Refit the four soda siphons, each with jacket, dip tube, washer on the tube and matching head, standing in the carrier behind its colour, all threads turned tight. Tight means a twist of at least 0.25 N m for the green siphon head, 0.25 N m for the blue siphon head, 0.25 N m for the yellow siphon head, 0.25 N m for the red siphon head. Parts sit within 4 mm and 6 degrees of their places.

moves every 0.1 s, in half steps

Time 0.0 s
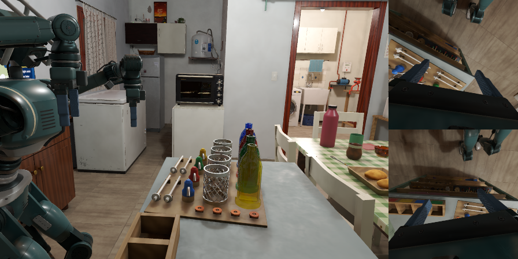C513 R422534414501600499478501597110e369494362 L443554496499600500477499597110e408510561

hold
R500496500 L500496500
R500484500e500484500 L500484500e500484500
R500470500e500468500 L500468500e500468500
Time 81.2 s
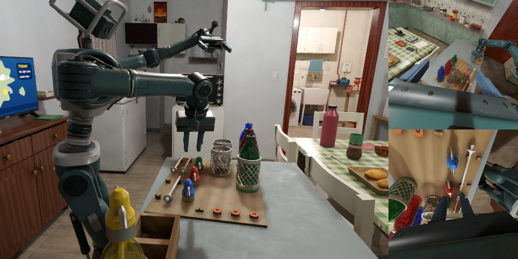C513 R498566448495594535401500486025e434509394 L527481569530537412405500468110e442491616

R440578442517530502500e400494488
R446582443517530502500
R452578445516528499500
R461562455512522499500
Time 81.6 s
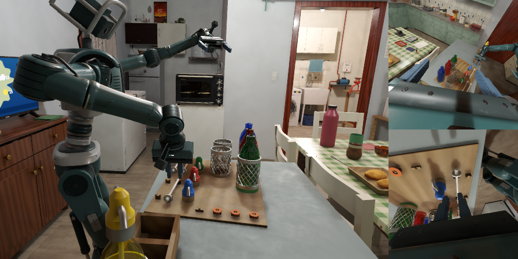C513 R486583435504588547400500509022e416507393 L527481569530537412405500468110e442491616

R474542468507516499500
R486522484503508499500
R496508495
hold
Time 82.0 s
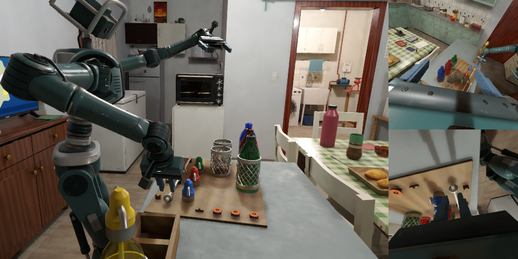C513 R482589431508586550401500516022e412507393 L527481569530537412405500468110e442491616

R500500500
hold
hold
R497510496
R497522494500502500500e503508499
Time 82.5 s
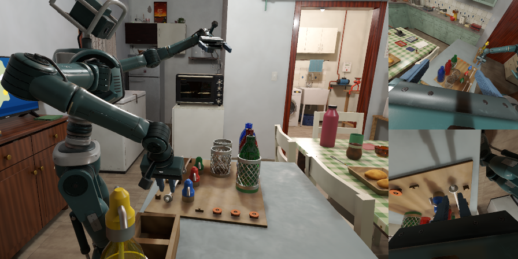C513 R482590431508587549401500516022e412507393 L527481569530537412405500468110e442491616

R497532494e507512499
R497538496500502500500e514510498
R499534502e513510498
R502524505e512506499
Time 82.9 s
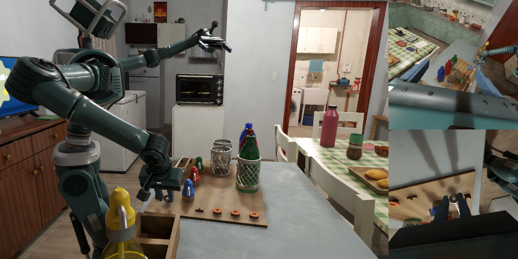C513 R481597430508586549401500517022e414510393 L527481569530538412405500468110e442491616

R502516505
R500510504500500500478
hold
hold
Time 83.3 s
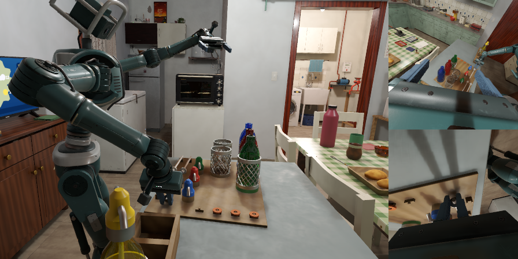C513 R481600431509586549401500517010e416510393 L527481569530537412405500468110e442491616

hold
R500496500
R500480500
R504460502496494500500
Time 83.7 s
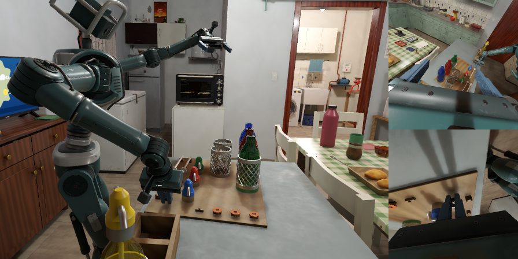C513 R482598431509586549402500517008e415510393 L527481569530538412405500468110e442491616

R519436507483476502500
R535420516470458502500
R551412520460444499500e564500499
R560408520455436495500
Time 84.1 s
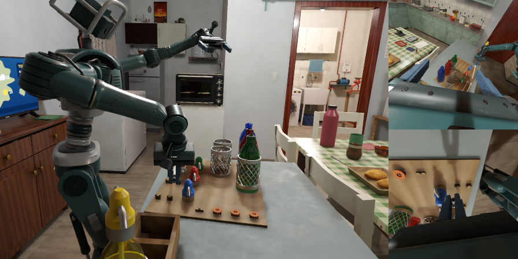C513 R488581434497595531401501488008e423507393 L527481569530537412405500468110e442491616

R566404521452434488500
R569402523453432482500
R571404524458434476500
R575402525461434471500
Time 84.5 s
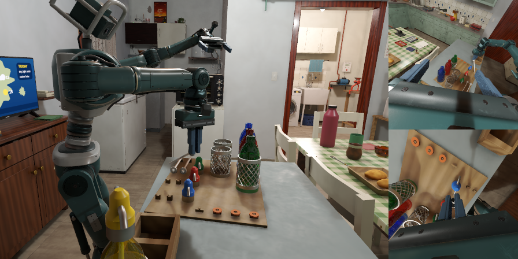C513 R503560439504600496419501442008e441509396 L528481569530537412405500468110e442491616

R576400526464432465500
R579400530468432463500
R579400535474434459500
R578398536480434456500
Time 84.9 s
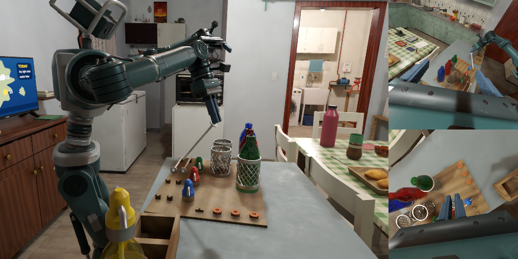C513 R520537446538591483458500409008e453509401 L527481569530538412405500468110e442491616

R578396541487432452500
R579394543493432449500
R581402549499432450500
R581414552504434453500
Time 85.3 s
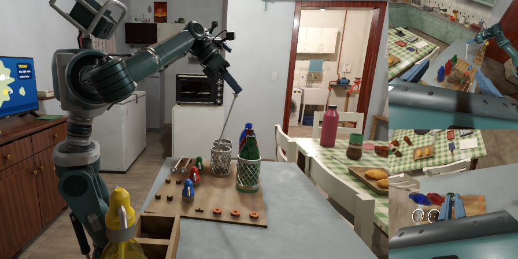C513 R537515456571570506508500400008e454509401 L527481569530537412405500468110e442491616

R576440549510444460500
R562468541512456468500
R537488524507476481500
hold
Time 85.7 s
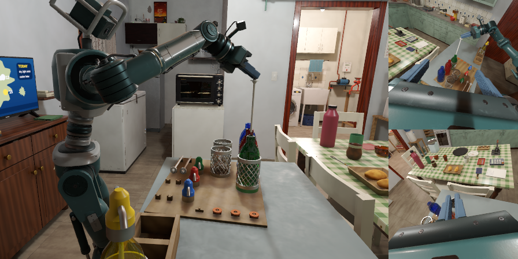C513 R550505464579550534540499408008e455509401 L528481569530538412405500468110e442491616

hold
hold
R500502500
hold
R500502500
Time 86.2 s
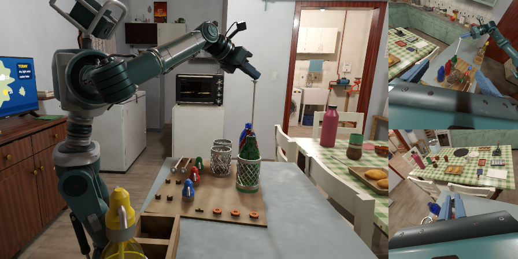C513 R550505464579550534540500408008e455509401 L527481569530537412405500468110e442491616

R496506495
R493512492
R495520493
R496532498
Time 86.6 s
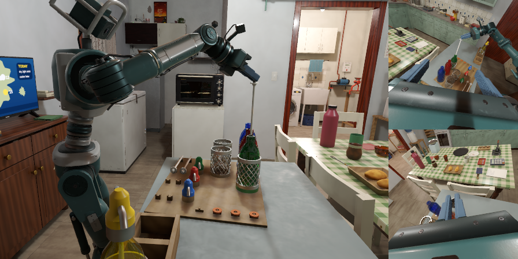C513 R549508463579550534540500408008e452509400 L527481569530537412405500468110e442491616

R498550499500498500500
R501566498
R502582501
R502592501
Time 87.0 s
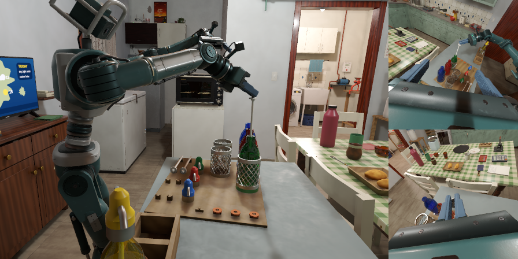C513 R549522463579550535540499409008e448509399 L527481569530537412405500468110e442491616

R502594501502500501500
R500592500
R500582500
R500568500
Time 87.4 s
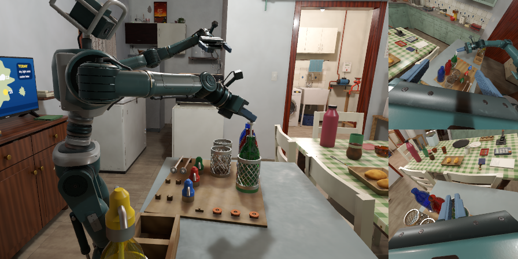C513 R550542463579550535541500409008e447510398 L527481569530538412405500468110e442491616

R500550500
R500534500
R500522500
R502512501
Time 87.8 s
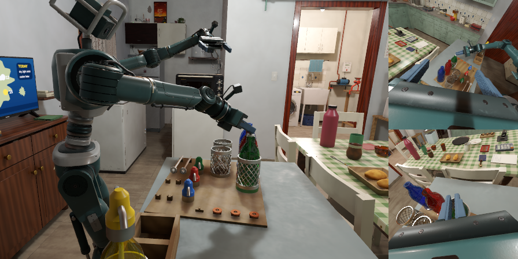C513 R550550463579550535541500409008e448510398 L527481569530538412405500468110e442491616

hold
hold
R498502499500500500513
hold
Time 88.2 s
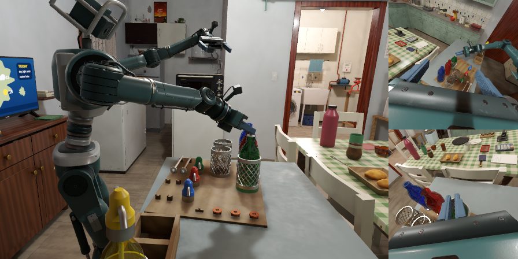C513 R550551463579550535541500409010e448511399 L527481569530537412405500468110e442491616

hold
hold
R500496500
R495484497
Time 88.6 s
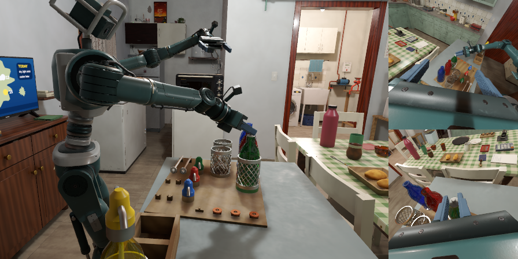C513 R550551463579550535541500409021e448511398 L527481569530537412405500468110e442491616

R489478487498504504516
R487500464493512517500
R490530441488518532500
R495560423486524544500
